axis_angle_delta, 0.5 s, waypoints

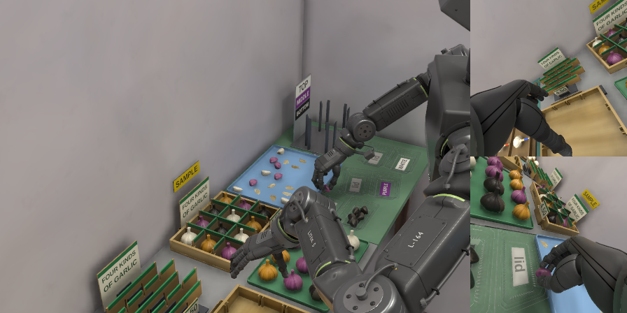R 347 -367 51, 3 2 -100, 88 48 3, 12, tips 13 25 105, 21 49 106, 5 51 105, -9 35 51, -18 34 46. L 436 181 198, 0 0 -100, -100 0 0, 81, tips 13 10 103, 18 -89 104, 3 -90 105, -11 -90 102, -24 -88 86. Base. Camera 264 1099 1033, 20 -83 -52, -98 -22 -3

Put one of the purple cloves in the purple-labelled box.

right position: -12.3 -4.2 0.1; rotation: -0.02 0.05 -1.00 19.7; gripper: 0.0; thumb: 0.0 0.6 -0.1; index: -0.1 -0.2 -0.1; middle: 0.0 -0.2 -0.1; ring: 0.0 0.0 0.0; little: 0.0 0.0 0.0
left position: 0.0 0.0 0.0; rotation: 0.10 -0.99 -0.08 0.1
base: 0.0 0.0 0.0
